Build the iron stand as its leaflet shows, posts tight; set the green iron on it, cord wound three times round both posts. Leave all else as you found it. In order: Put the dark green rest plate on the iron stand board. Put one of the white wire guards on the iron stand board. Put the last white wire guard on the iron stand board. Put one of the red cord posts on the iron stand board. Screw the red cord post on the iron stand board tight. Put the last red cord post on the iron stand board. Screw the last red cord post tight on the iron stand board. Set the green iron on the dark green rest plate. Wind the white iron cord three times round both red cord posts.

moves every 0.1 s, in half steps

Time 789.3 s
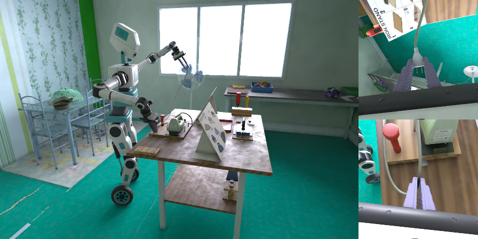C519 R457649624524589539586500448006e369572614 L523560834555583510421548538026e431538864

R513528536480484511500 L512564553504498512500
R514522554478488510500 L520568576504494512500
R521518569476488510500 L526572598503492514500
R522516581476488511500 L528576609503492514500
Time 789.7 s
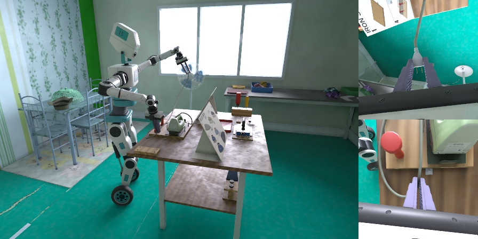C519 R461654637512596525590500457006e379569613 L528575852545588513414538535026e432544866

R525514586478488510500 L531578613503492514500
R524508582481490509500 L528578603504494512500
R523504579484492506500 L527580591503496508500
R523500584487492505500 L528586588508496497500
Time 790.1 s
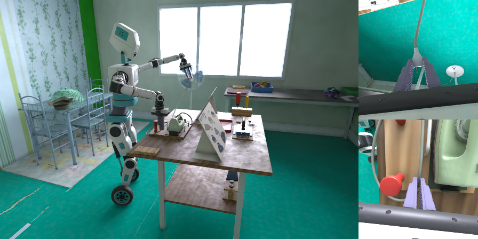C519 R467656655505599512593500464006e397566614 L534593874537592515410531532026e436550863

R522496587490492504500 L532592589511496483500
R523494590490492504500e589482531 L533594587514494478500
R524494588490492502500e593478541 L531594582514492478500
R522494581493492501500 L530588573513492475500e485540520
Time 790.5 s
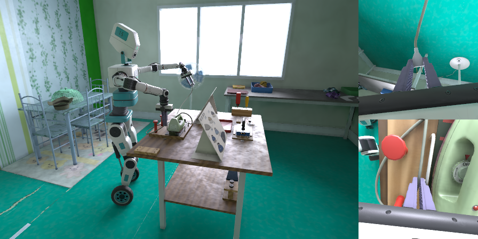C519 R471655675501600503595500469006e418562622 L541615893549583526414541531026e434561868

R520494571495494502500 L528576564512492472500
R512496553495496502500 L520552545509492478500
R509498536 L512534529506494485500
R504498517 L508516512
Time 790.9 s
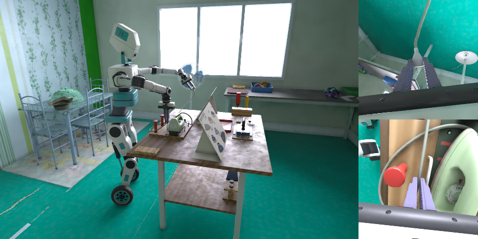C519 R474654685500600500596500472006e430561629 L544626902558575533419550529026e431567870

R502498505
hold
hold
R499500502500498500500
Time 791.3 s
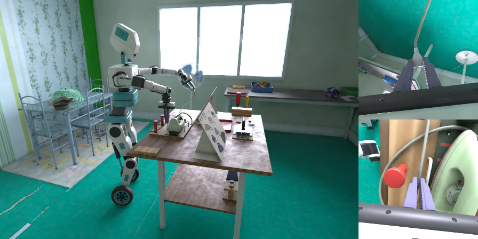C519 R474654685500600500596500472006e430561630 L544626902558574533419551529026e431568870

R500500504 L500494500
R504500517 L500470500
R508500532 L500442500
R513500547 L500412500
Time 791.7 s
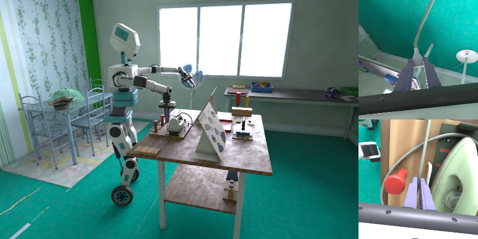C519 R475654690500600500596500472006e433561632 L544616902558574533419551529026e431565871

R517500557 L500392500
R517498553 L500402500
R513498542 L502428501
R510498528 L502462501
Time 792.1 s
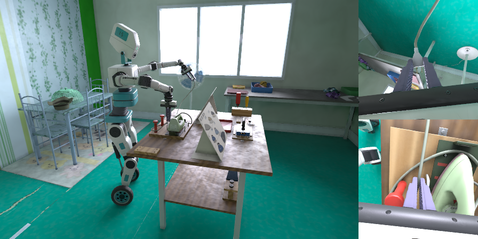C519 R477655698499600498596501472006e440562639 L545597902558574533419551529026e432558869

R510496517503498497500
hold
hold
hold
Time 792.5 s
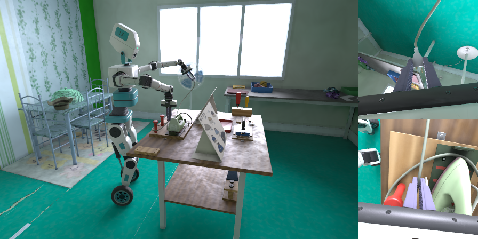C519 R478654700500600500596500473006e441562640 L544597902558574533419551529026e432557869

R501498503
hold
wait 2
R502498501500500500512
hold
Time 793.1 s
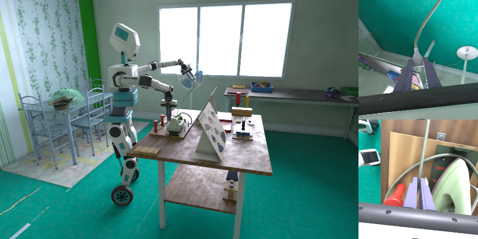C519 R479654700500600500596500473006e441562640 L545597902558574533419551529026e432557869

R500500500
hold
R499498497
R499488497e497490497
